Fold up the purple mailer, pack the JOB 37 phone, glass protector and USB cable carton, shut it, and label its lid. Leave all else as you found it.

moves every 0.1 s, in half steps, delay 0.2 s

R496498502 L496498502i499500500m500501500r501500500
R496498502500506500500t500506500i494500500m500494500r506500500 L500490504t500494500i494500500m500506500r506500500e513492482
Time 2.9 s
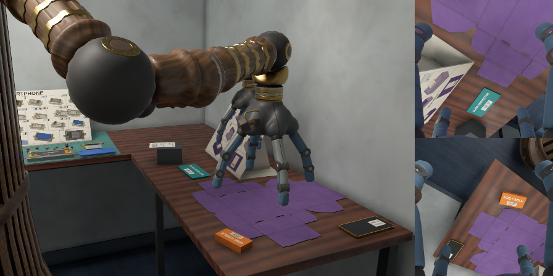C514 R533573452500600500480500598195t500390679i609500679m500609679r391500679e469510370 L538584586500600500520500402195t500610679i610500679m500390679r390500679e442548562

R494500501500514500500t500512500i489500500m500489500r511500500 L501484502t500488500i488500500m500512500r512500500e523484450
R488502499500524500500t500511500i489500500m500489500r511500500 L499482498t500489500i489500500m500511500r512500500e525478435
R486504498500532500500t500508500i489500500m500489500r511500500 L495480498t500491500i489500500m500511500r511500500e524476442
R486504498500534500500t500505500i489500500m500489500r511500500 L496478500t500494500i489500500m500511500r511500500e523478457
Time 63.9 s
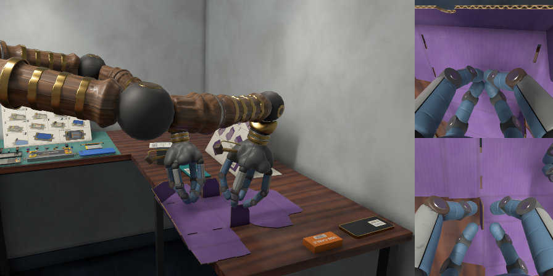C514 R523611503473596505537506593035t500472679i527500679m500527679r473500679e469530424 L487622529517595476410525535005t500512679i513500679m500488679r486500680e391526603

R495518503498500501500t500505500i495500500m500495500r506500500 L497522499e503518489
R496506502t500505500i495500500m500495500r506500500 L497518499
R498502501i495500500m500495500r506500500 L497524499r501501499
Rt500505500i494500500m500494500r506500500 L497526499t500502501
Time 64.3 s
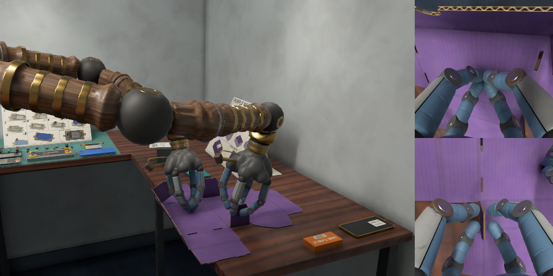C514 R522615503472596504537507593023t500479679i521500679m500521679r479500679e469532427 L487626530518595476410526535003t500510678i513499679m500487680r488499679e391527602

Rt500505500i494500499m500494499r506500499 Lr501503500
Rt500505500i494500499m500494499r506500499 L499524498t500505502
Rt500505500i494500500m500494500r506500500 Lt500506503r501504501
Rt500505500i500499500m500498500r501500499 Lr501504501
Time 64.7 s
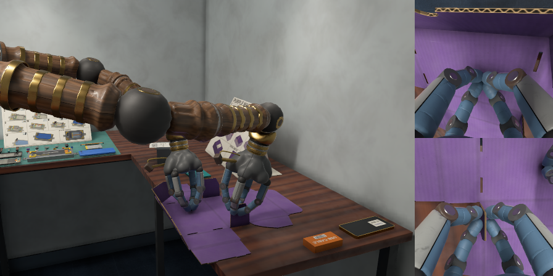C514 R522616504472596504537507593010t500485679i515500679m500515679r485500679e469533427 L486626530518595476410526535002t500509677i513499679m500487680r488498678e391528602

Rt500502499i496499498m500497498r504501497 Lt500506504r500505502
Rt500505496i490499494m499491494r510501494 Lt500507504
Rt500508494i485499491m499486491r515501492 Lt500507504
Rt500509494i485499490m499486491r515501491 Lt500508504r499504501
Ri486499491
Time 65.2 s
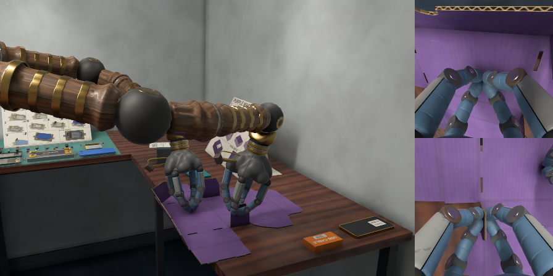C514 R522616503472596504537507593006t500487678i513501679m500513678r487499679e469533427 L487626530518595476410526535003t500510677i513499679m501487680r489499678e391527602

Lt500509505r498504502
Rr513502492
Lt500510505
R500494500 Lt500510505r497504502
R500492500 Lt500511505
hold
Lt500511506r496504502
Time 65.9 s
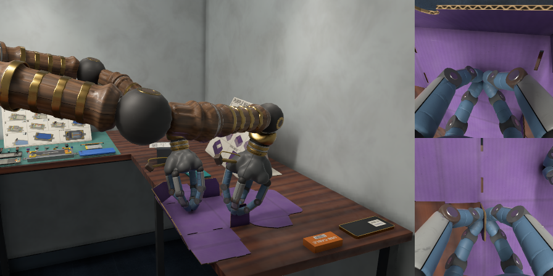C514 R522616503472596504537507593005t500488678i512501678m500512678r488499678e469533427 L487626530518595476410526535004t500510677i513499679m500487680r489499678e391527602

Lt500512506
hold
Lr496504502
L495528498t500513507r495504503
R496492500502500495500 L495530498
R490488498505502488500i487498492r513503492 L495532498t500514507
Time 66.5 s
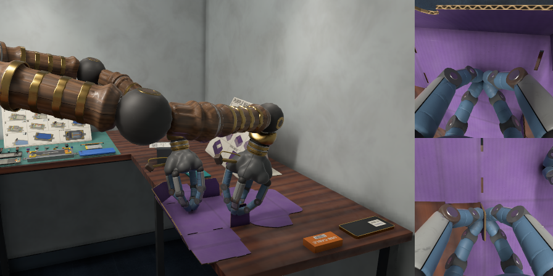C514 R522616503472596504537507593005t500488678i512501678m500512678r488499678e469533427 L487626530518595476410526535004t500510677i513500679m500487680r489499678e391527602

R485488492508504480500 L496534497t500515507
R479488490511504474500 Lt500516507r494505503
R474490489514504470500
R470492491515504468500e482508408 Lt500516508r494505503
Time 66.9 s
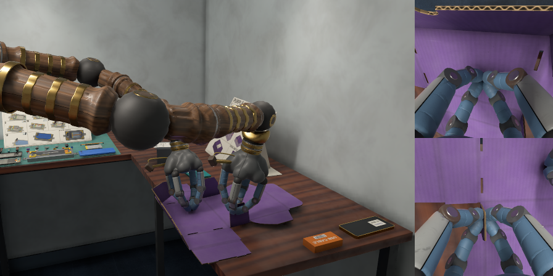C514 R520615502484598508539499592005t500488678i512501678m501512678r488499678e468534412 L487626530518595476410526535004t500510677i513499679m500487680r489499678e391528602

R469494492515504468500 Lt500517508
R469498492515504468500i487496493m498486492r513504493
R467502492514506470500 Lr493505504
R465508493513508473500 Lt500518509
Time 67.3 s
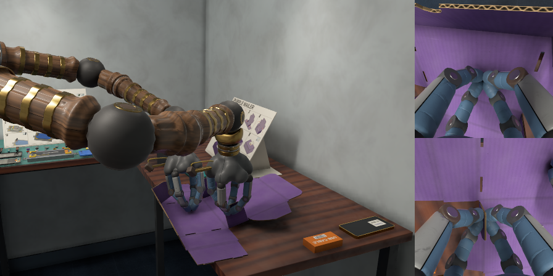C514 R515615500510598518539479590005t500488678i512501678m501512678r488499678e462537392 L486626529517595476410525535004t500510677i513499679m500487680r489499678e391528601

R462514497509514477500
R461522502503520485500 Lt500519509r492505504
R463528508499524489500
R468532512495530494500e505524536
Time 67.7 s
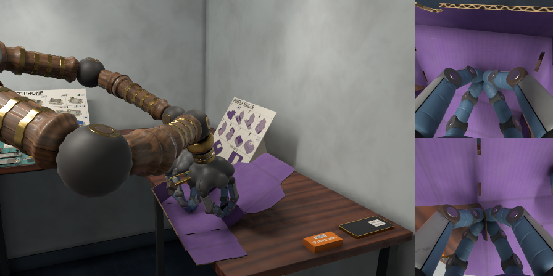C514 R510616499532592524541464584005t500488677i512501678m501513678r488500678e457544384 L486626529517595476410525535004t500511678i513500679m500487680r489499678e391528601

R472534515489532497500e512522553 Lr492506504
R478534514487530498500t500507496i486496491m495486492e511524560
R483534511489524501500e510520554 Lt500518508
R488532506489516506500
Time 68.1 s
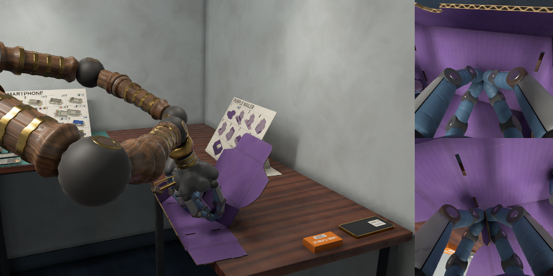C514 R504621501542590512556464575004t500489677i512501679m502512678r488500678e458549392 L486626529517595476410526535004t500511678i513500679m500487680r489499678e391528601

R493530504490510507500 Lr491506504
R496528502493504508500
R498524501496500509500i486495492r512505493 Lt500517508
R500518500 Lr491506505
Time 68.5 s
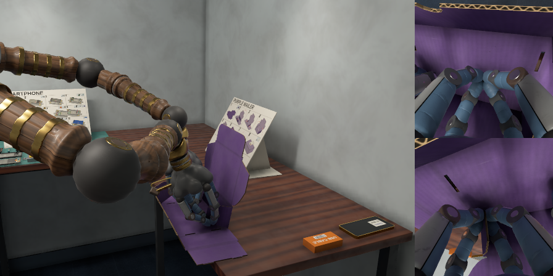C514 R502625502541591501565470570003t500489677i512501678m501512678r489499678e459550399 L486626529518595476410526535004t500511677i513500679m500487680r489500678e391528601

R500516500498500505500 Lt500516508
hold
Lr490506505
Rt501506497i486494492r512507493 Lt500515507
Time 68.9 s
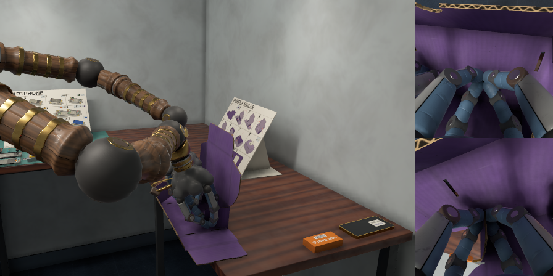C514 R502626502538592501566472570003t500489677i512502678m500512678r489499678e460551400 L486626529518595476410526535004t500511678i513500679m500487680r489500678e391528601

hold
Rt501512492i477494484m497477484r521507486
Rt501521486i466494473m497466473r533506475
Rt501522485i464494471m497465472r535506474 L496526502t500514507r489506505
Rt501521485 L496516500
R497514499t501521485m497465472 L494496501500502500500t500520507i505500499m500495499r482506505
R496516497498502501500r534507474 L489472501501504497500t500527507i510500499m500490499r475505505e495480512
R494516497 L481444503503502492500t500534506i516500500m500484500r472504503e485460528
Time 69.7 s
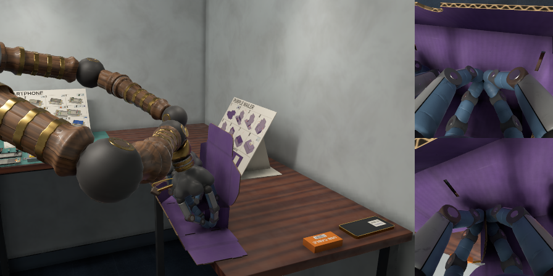C514 R502626502538593500566473570001t500490676i511502677m500511677r489499677e460551400 L487626529518595476410526536006t500512679i513500679m500487679r487501679e391528601

R494518497499502503500t500522484i465498472m500466473r535501472 L474420507504498487500t500522500i518500501m500482501r484496498e476446540
R491520496499502503500 L464412514507496483500t500509495i519500500m500481500r490493496e466440547
R491520496499502503500 L455418521508494480500t500500494i516500500m500484500r494493496e461438547
R491520496 L442440532512494480500t500497496r496497498
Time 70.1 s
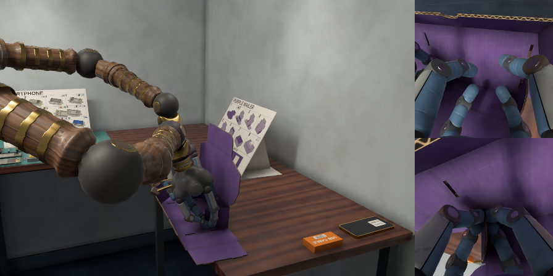C514 R502626502539592500567472569001t500491676i511502677m501511677r489500677e459551399 L482610531527594480413533536060t500547683i533500678m500468679r459501681e386516610

R491520496497502504500 L428464544515494481500
L419482551517494480500t500498499r500501500
L415492558518494479500r501501500
L416500559520494478500t500499500e435494545
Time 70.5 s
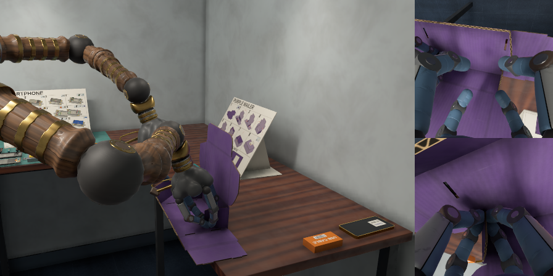C514 R502626502539592500568472568001t500491676i511503677m501512677r490500677e459551399 L467600541543590492417543536067t500544679i543500678m500457679r455499679e373506623

L421508561521494480500
L432522565522496482500t500499500r501501500
L445540572522496482500e446540526
L456550575524496481500e450546521
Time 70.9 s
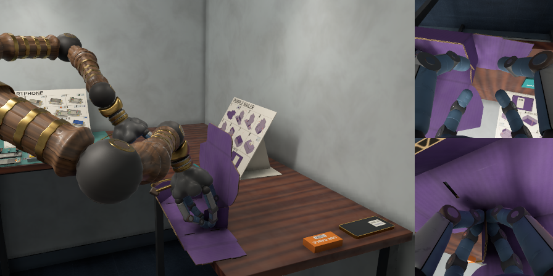C514 R501626502539592500568472568001t500491676i511503677m500512677r489500677e459551399 L451602555557582507423550541066t500543679i543500678m500457679r456499679e357508632

L459556573525498483500e452556516
L466564565527498486500e468558508
L478572550528498490500e497558495
L492572531528498497500e525552483
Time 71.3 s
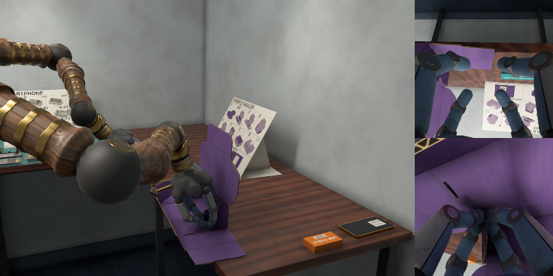C514 R501626502539592499568472568001t500491676i511503677m500512677r489500677e459551399 L442614572567571522429552548066t500543679i543500678m500457679r457500679e347519636

L501564511524498503500e543546473
L504544500516500505500e537532476
L501520497508500503500e522514486
L500504500
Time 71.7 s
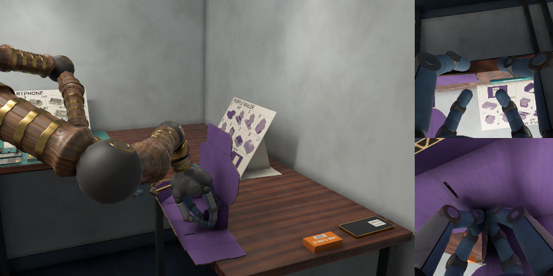C514 R501626502539592499568472568001t500491676i511503677m500512677r490500677e459551399 L442627576567566533430543556066t500543679i543500678m500457679r457500679e352528632

hold
hold
hold
hold
L501500497
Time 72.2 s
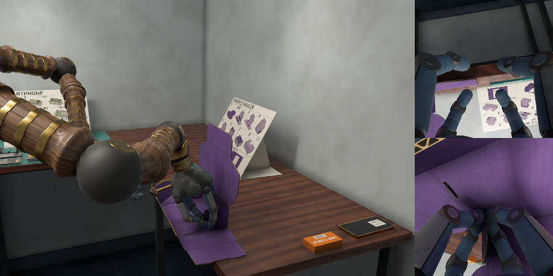C514 R501626502539592499568472568001t500491676i511503677m500512677r490500677e459551399 L442627576567566534429542557066t500543679i543500678m500457679r457500679e353528632

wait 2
L499498498
hold
L502498499
R494522497 L513500502
R494526497 L524500508
